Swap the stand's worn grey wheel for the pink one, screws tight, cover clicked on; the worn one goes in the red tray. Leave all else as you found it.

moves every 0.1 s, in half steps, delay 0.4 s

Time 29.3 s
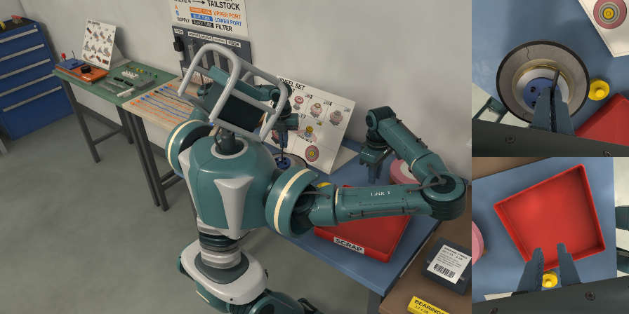C535 R582700488500600500429500430020e594652414 L520706556499600500593500462004e455663593

L501512498500520500500
hold
hold
L500504500
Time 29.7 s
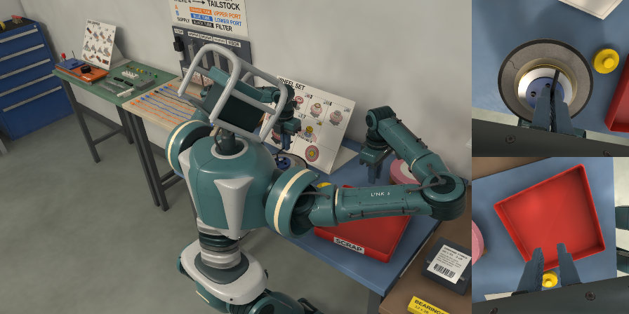C535 R582700488500600500429500430020e594652414 L521707554499600500569501428004e457665592

L500510500
L500512500
L500510500500498500500
L498506503500492500500
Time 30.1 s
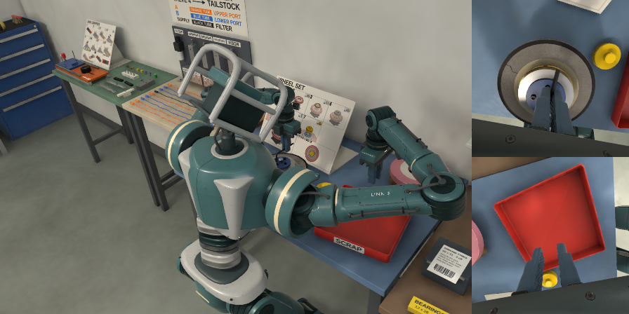C535 R582700488500600500429500430020e594652414 L521709553499600500565500424004e458666592

L494502506500486500500
L494500506500482500500
L494498506500480500500
L491500507500476500500
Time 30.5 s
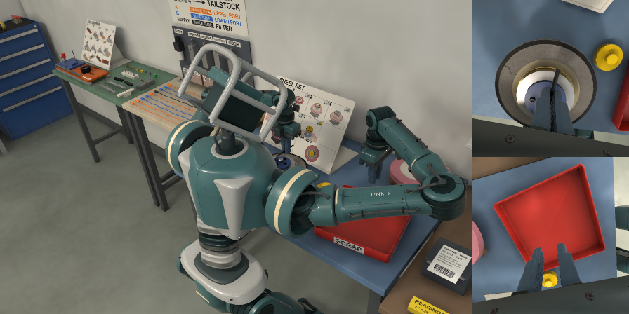C535 R582700488500600500429500430020e594652414 L521711554499600500567500426004e457667592

L489500507500472500500e485494503
L489500507500468500500e485494503
L489500507500470500500e488494500
L494500503500482500500
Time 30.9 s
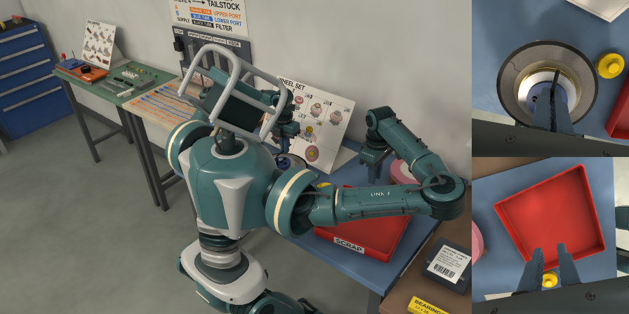C535 R582700488500600500429500430020e594652414 L520711555500600500578500438004e455667593

hold
hold
hold
L494502503500484500500
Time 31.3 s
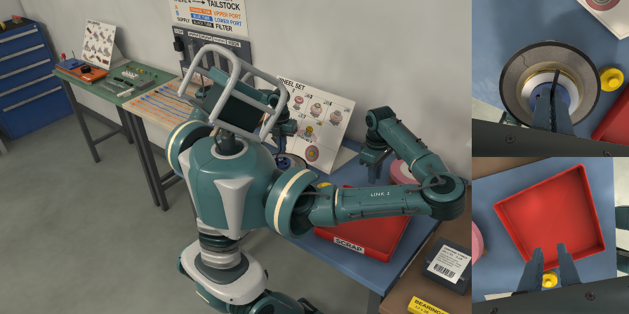C535 R582700488500600500429500430020e594653414 L518711557500600500589500454004e452666593

L487502506500470500500
L485502505500464500500
L486502504502466501500
L492502502502480501500
L497502501500494500500
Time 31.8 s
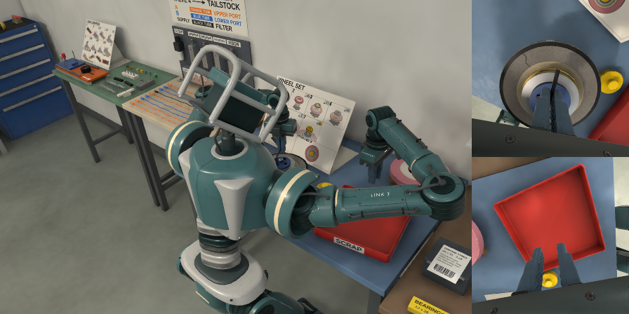C535 R582700488500600500429500430020e594652414 L517711557500600500593500462004e450666593

hold
L501502498500500500500
hold
L501500498
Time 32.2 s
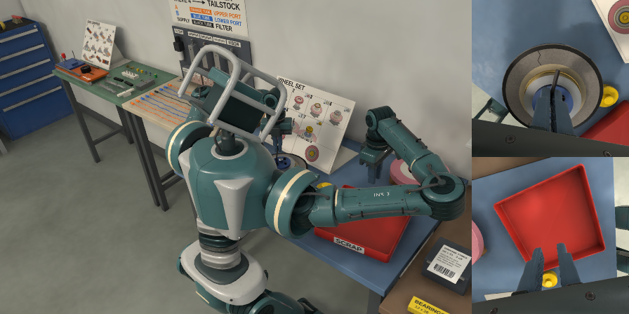C535 R582700488500600500429500430020e594652414 L514711558500600500598500480004e448666594

L501494498
L501486498500502500500
L503482499500508500500
L506484497500518500500
L513492494500534500500
